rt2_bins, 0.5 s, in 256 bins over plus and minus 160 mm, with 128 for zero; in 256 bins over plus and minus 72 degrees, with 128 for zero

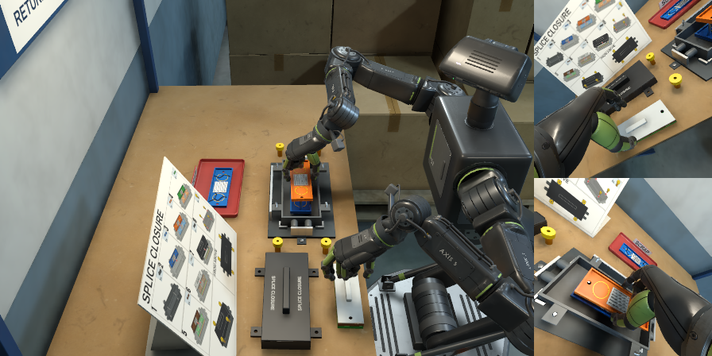R 461 -2 77, 0 0 -100, 100 1 0, 34, tips 13 12 125, 15 79 126, 7 45 65, -10 42 58, -21 41 53. L 358 342 82, 0 0 -100, -100 0 0, 61, tips 15 -9 125, 24 -85 126, 7 -85 125, -10 -40 66, -21 -39 60. Base. Camera 491 1135 996, 4 -78 -63, -100 -3 -2

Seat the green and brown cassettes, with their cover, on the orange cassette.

0 128 129 126 128 128 128 203 128 128 128 128 128 128 128 128 128 128 128 128 128 128 128 128 128 128 128 128 128 94 128 128 128 128 128 128 128 128 128 128 128 128 128 128 128 128 128 128
